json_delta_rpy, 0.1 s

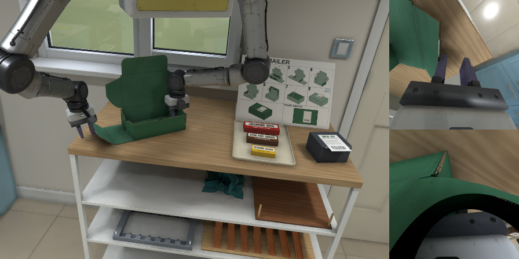R 236 -98 24, 0 0 -100, 16 -99 0, 9. L 171 283 40, 2 -15 -99, -17 98 -15, 30. Base. Camera -960 308 659, 81 -34 -48, -35 -93 6

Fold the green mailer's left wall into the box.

{"right": {"grip": 0.01}, "left": {"position": {"x": 1.3, "y": -8.2, "z": 8.5}, "rotation": {"roll": -3.1, "pitch": -0.4, "yaw": 0.0}}}
